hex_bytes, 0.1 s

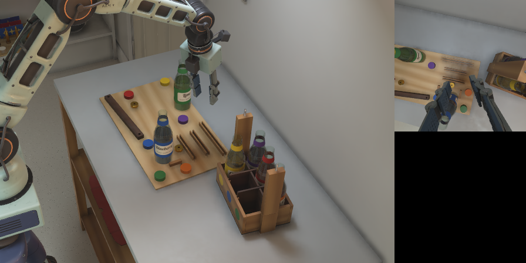R 50 1065 1310, 10 98 15, 81 0 -59, 45. Base. Camera 1309, 2 68 73, 100 -3 0

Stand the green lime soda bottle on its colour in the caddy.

8AF7168247F97E3803ACC800800800
